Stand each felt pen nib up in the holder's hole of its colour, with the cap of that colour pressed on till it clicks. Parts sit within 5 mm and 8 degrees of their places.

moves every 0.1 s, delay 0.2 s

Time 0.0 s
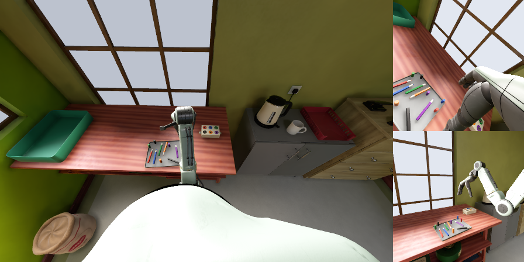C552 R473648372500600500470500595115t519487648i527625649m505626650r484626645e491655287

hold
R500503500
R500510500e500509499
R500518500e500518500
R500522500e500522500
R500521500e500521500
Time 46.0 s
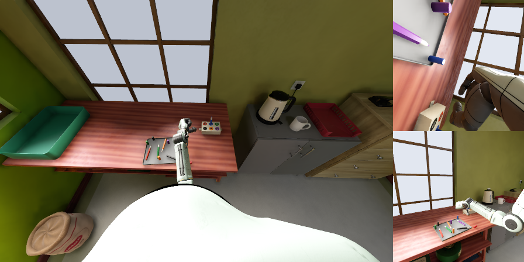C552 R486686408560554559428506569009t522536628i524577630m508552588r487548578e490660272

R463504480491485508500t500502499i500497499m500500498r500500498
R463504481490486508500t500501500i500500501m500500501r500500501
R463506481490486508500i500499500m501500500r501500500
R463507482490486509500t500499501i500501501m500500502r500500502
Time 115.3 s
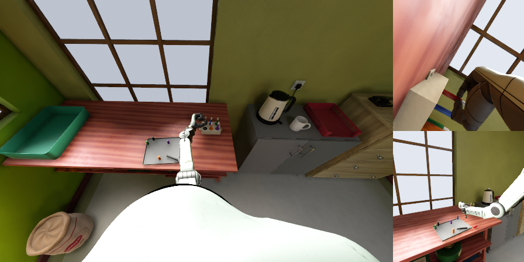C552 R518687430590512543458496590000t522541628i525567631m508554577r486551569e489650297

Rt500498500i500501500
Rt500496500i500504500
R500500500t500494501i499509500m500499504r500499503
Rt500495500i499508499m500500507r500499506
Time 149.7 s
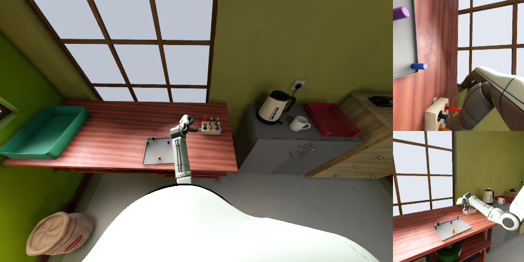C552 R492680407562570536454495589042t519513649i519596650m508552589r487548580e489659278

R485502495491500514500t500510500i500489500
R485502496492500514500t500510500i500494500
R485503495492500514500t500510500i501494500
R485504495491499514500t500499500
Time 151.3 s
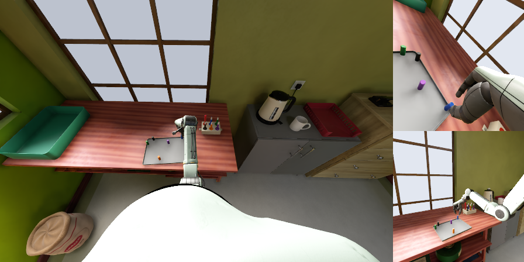C552 R471692399500600500454500589013t520534649i521579650m507552590r487548580e493653291

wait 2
R500507499
R500514498499501500500
R500517499
R500516500t500501500i500499500
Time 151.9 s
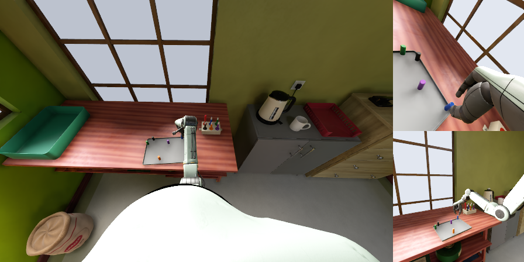C552 R471695399500600499454500589013t520534649i521579650m507552590r487548580e493654290

R500512500t500504500i500496500
R500507500t500504500i500496500
Rt500504500i500495500
Rt500504500i500495500
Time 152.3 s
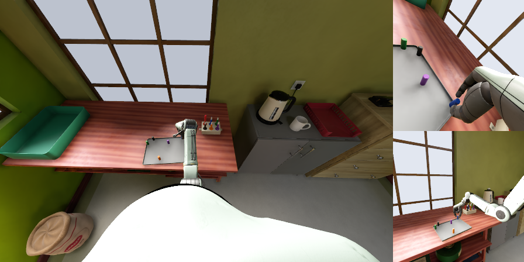C552 R471700399500600499455501589009t520536649i521577650m507552589r487548580e493654289

Rt500504500i501495500
Rt500504500i501495500
Rt500502499i500497499
Rt501509497i501491497m501500497r500500497
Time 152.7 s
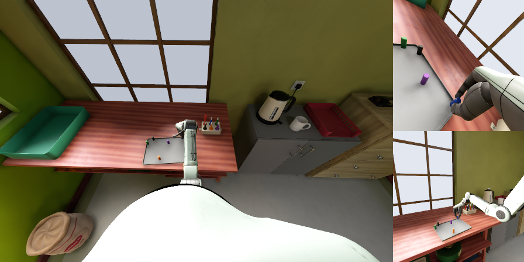C552 R471700399500600499455500589003t520540649i521572650m507552589r487548580e493654289

R500498500t501515495i502485494m501500496r500500496
R501488501t502517494i503484494
R503476502i503484494m500500496r500500496
R509464505t502517495m500500496
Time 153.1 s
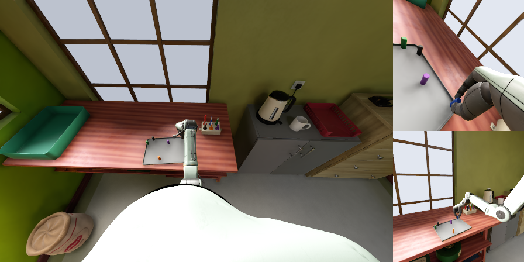C552 R471699399500600499455501589001t520541648i522570650m508552586r487549577e493654289

R517457508499500501500t502513496i502487495m500500496r500500497
R525458513t502515496i502485495m500500496r500501497
R531463516t502516495i502484494m500500496r500501497
R536468518499499500500t502514496i502487496m500500496r500501497
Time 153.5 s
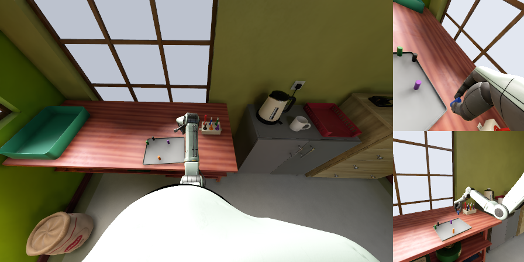C552 R478681403499600499455500589000t520541648i522570650m508552581r487549572e495650296

R540473520t501508498i501492498m500500497r500501497
R542478522499500500500t501507498i501493498m500501498
R543482522t501509498i501490497r500501498
R545486523499500500500t502511497i502488496m500502499r500502499
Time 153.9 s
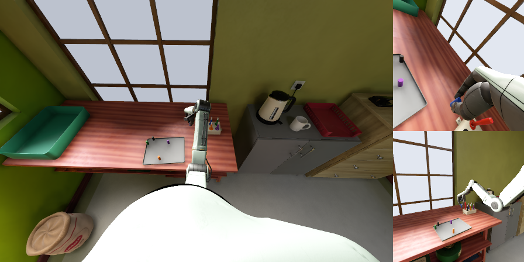C552 R493670410499600498454501589001t520541648i522570650m508552577r487550569e503642308

R546490523t502513496i502486495
R546495522500501500500t502515495i503485494
R545499522500501500500t502517494i503484494
R538504518
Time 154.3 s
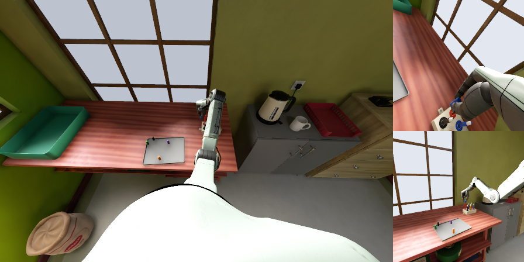C552 R513664420498600496454502589002t520541648i521570650m508554576r487552568e514630318

R528507513
R516509508t502516495
R507508503
R501505501
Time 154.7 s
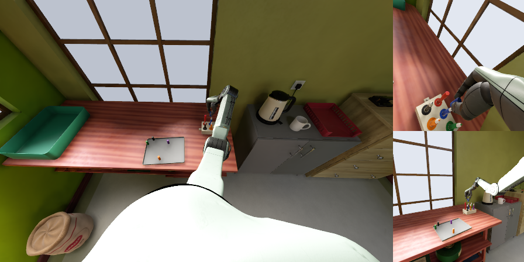C552 R528667427498600496454503589001t520542648i522570650m508554576r487552568e521620324

R500503500500500500500t501510497i501489497
Rt501506498i500494498m500500499
hold
hold
